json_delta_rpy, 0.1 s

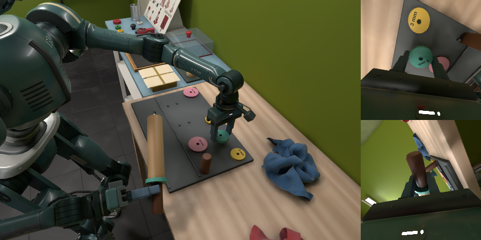R 426 -161 89, 90 43 -9, -25 32 -91, 29. L 606 94 61, 1 -7 -100, -78 -63 4, 57. Base. Camera 530 -461 655, -9 71 -70, 99 13 1

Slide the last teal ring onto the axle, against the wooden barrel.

{"right": {"grip": 0.16}, "left": {"position": {"x": -14.9, "y": 3.8, "z": 9.6}, "rotation": {"roll": -3.9, "pitch": 0.0, "yaw": 0.9}, "grip": 0.44}}
